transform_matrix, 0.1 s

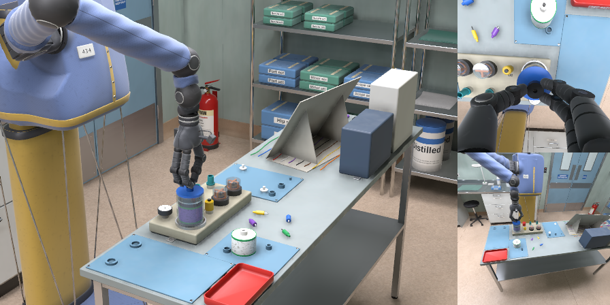R 667 -214 148, 0 0 -100, 0 -100 0, 21, tips 0 -22 176, 15 21 177, -15 21 178. Base. Camera 1766 -1876 1052, -46 80 -38, 87 50 0
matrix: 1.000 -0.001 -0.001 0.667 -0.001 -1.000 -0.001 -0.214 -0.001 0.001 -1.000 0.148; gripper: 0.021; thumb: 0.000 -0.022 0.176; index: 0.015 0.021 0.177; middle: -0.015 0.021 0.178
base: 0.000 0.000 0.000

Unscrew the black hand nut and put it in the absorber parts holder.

matrix: 0.907 0.422 -0.002 0.665 0.422 -0.907 -0.001 -0.214 -0.003 0.000 -1.000 0.149; gripper: 0.006; thumb: 0.000 0.003 0.164; index: 0.015 0.002 0.170; middle: -0.015 0.002 0.170
